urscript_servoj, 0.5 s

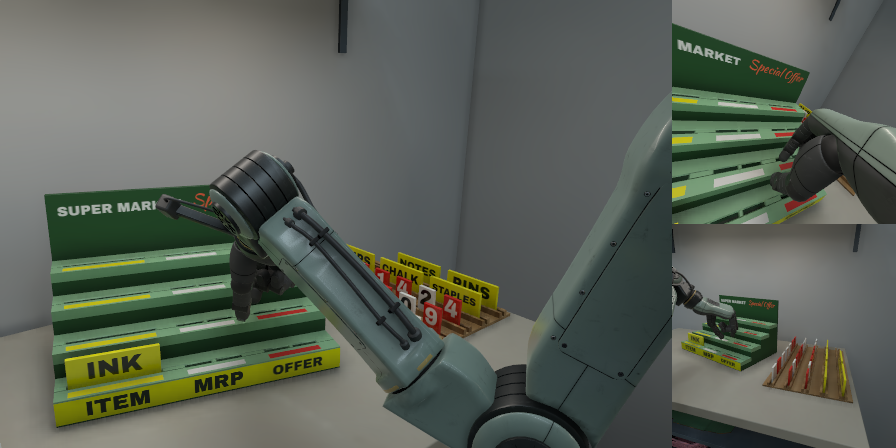R joints -49 13 119 -47 -104 67, 523 276 106, 30 12 -95, 78 -60 17, 10, tips 20 36 148, 21 77 150, 8 52 89, -13 48 80. Torso joints 633. Base. Camera -169 424 416, 90 -35 -27, -36 -93 3
servoj([-0.8541, 0.2237, 2.0740, -0.8182, -1.8099, 1.1714])
rq_move(233)
set_thumb([0.020, 0.036, 0.148])
set_index([0.021, 0.077, 0.150])
set_middle([0.008, 0.052, 0.089])
set_ring([-0.013, 0.048, 0.080])
set_torso([0.633])
set_base([0.000, 0.000, 0.0000])

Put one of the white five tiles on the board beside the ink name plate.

servoj([-0.6420, 0.2030, 2.1113, -0.8206, -1.8902, 1.3053])
rq_move(235)
set_ring([-0.013, 0.048, 0.079])
set_base([0.000, 0.000, 0.0004])
